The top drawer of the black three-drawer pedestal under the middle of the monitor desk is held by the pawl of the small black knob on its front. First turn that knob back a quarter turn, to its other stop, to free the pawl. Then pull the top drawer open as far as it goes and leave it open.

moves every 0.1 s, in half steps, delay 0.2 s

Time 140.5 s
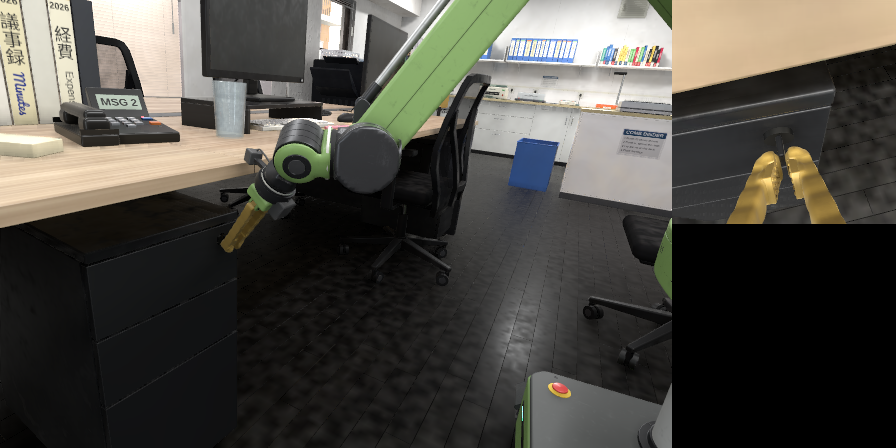C519 R452575429449578537553495585004e580426401

R513498492
R513498490
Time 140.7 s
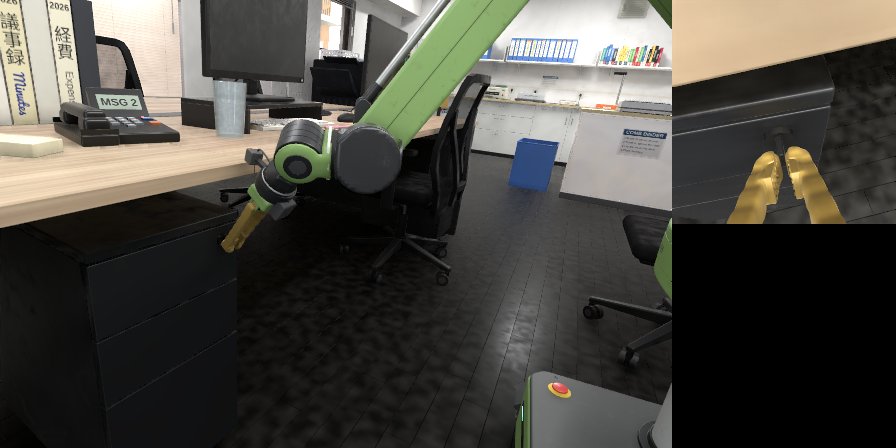C519 R453575429449578537553495584004e580426401

R515498490
R517498490
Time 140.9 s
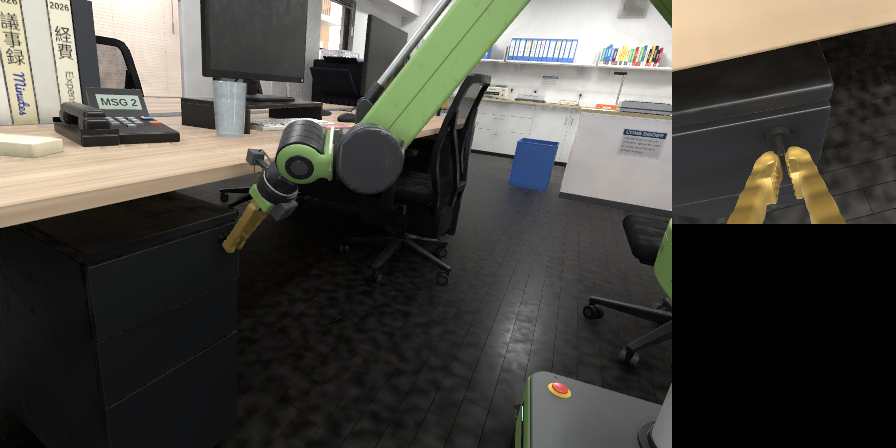C519 R454575429449578537553495584004e580426401

R524498485498500498500
R534498478498500496500
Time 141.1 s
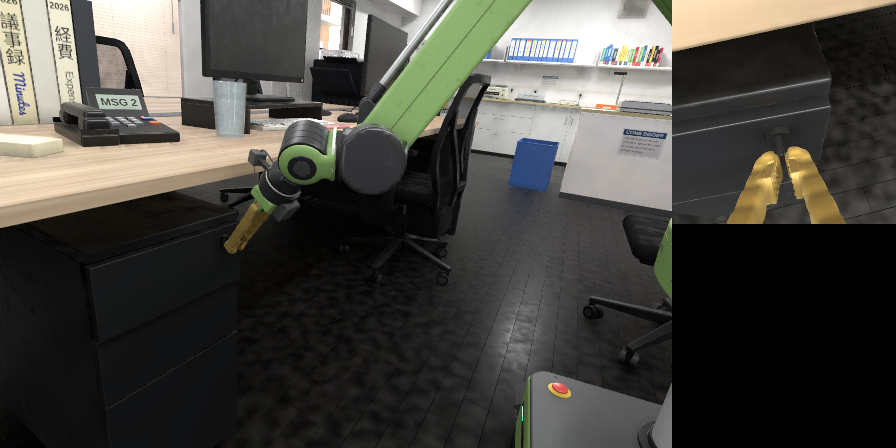C519 R455575428449578537553495584004e581425400

R547498471497500494500
R558498463497500494500
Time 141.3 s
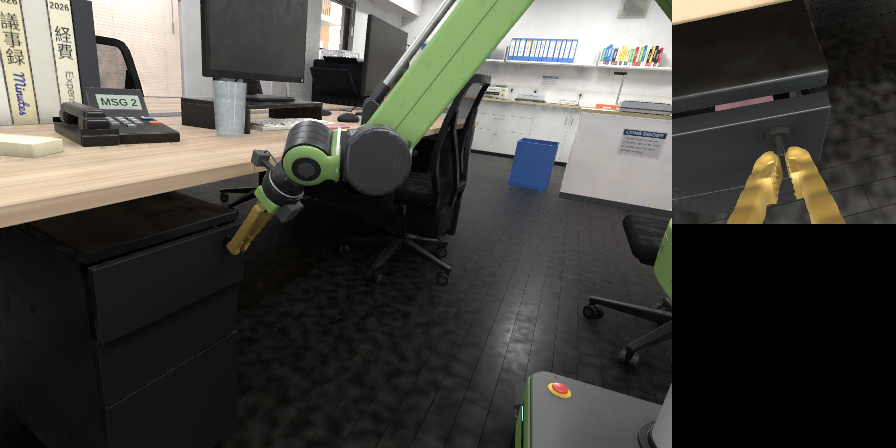C519 R457575426449578536553495585004e582424399

R571498454495500494500
R581498449495502494500
